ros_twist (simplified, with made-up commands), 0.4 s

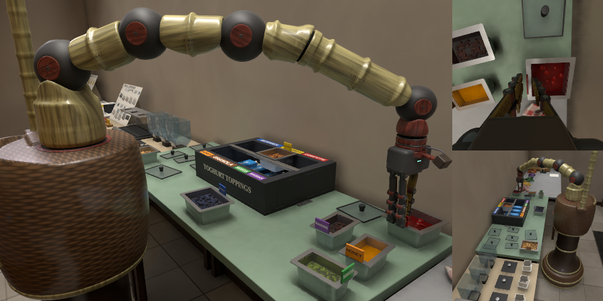R 660 -545 76, 0 0 -100, 99 -12 0, 23. Base. Camera -120 -944 491, 53 80 -29, 83 -56 -3

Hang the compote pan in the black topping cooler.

twist: {linear: {x: 0.000, y: 0.001, z: 0.002}, angular: {x: 0.00, y: 0.00, z: 0.00}}
gripper: {position: 0.000}
cmd_vel: {linear: {x: 0.000, y: 0.000}, angular: {z: 0.000}}
